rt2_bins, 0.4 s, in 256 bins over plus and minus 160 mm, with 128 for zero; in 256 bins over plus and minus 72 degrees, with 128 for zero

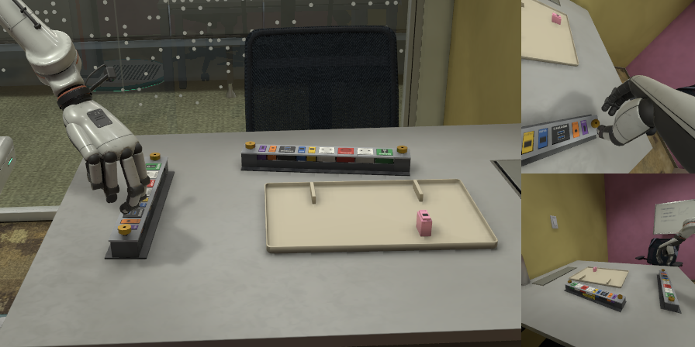R 475 -246 126, -1 1 -100, 67 -74 -1, 35, tips 21 38 177, 33 94 178, 9 95 178, -14 57 93, -30 56 84. Base. Camera 624 -1525 741, 9 91 -41, 99 -11 -2

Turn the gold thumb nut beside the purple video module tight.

0 129 128 109 127 127 116 189 128 128 128 128 128 128 128 128 128 128 128 128 128 128 128 128 128 128
